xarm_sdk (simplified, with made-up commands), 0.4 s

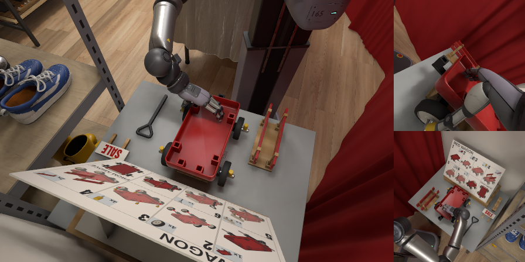R 281 -344 83, 5 10 -99, 42 90 12, 81, tips 12 -22 96, 18 101 97, 4 101 98, -11 102 94. Base. Camera 693 -387 653, -51 3 -86, 7 100 0
arm.set_servo_cartesian([281.5, -344.4, 83.2, 173.4, 0.2, 155.1])
arm.set_gripper_position(850)
arm.move_thumb(12.1, -22.3, 95.9)
arm.move_index(17.7, 101.0, 96.8)
arm.move_middle(3.7, 101.1, 97.7)
arm.move_ring(-10.6, 102.5, 94.4)
base.move(0.0, 0.0, 0.0)

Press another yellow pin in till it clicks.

arm.set_servo_cartesian([280.5, -343.2, 61.2, 172.9, 0.0, 155.1])
arm.move_thumb(12.8, -22.2, 95.8)
arm.move_index(17.6, 100.9, 96.3)
arm.move_middle(3.7, 101.3, 97.7)
arm.move_ring(-10.7, 102.8, 94.5)
base.move(-0.1, 0.0, 0.0)
